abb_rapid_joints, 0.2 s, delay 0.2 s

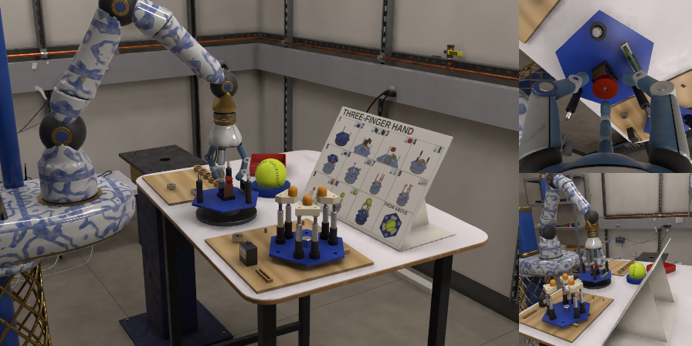R joints 13 22 3 114 -2 45 56, 461 -78 113, -1 0 -100, 42 -91 0, 56, tips 0 -36 147, 31 18 147, -31 18 147. Torso joints 562. Base. Camera -172 -1566 650, 42 85 -31, 89 -45 -1
MoveAbsJ [13.1,21.9,2.7,113.8,-1.8,45.1,56.2], vmax, fine, tool0;
g_MoveTo 55.8;
Set_thumb [0.0,-35.9,146.6];
Set_index [30.8,17.9,146.9];
Set_middle [-31.2,18.1,146.8];
Set_torso [561.7];
Set_base [0.0,0.0,0.0];

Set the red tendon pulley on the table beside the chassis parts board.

MoveAbsJ [13.1,21.9,2.7,113.8,-1.8,44.9,56.1], vmax, fine, tool0;
g_MoveTo 37.5;
Set_thumb [0.0,-24.9,146.6];
Set_index [20.8,11.9,146.9];
Set_middle [-21.2,12.1,146.8];
Set_base [-0.1,0.1,0.0];
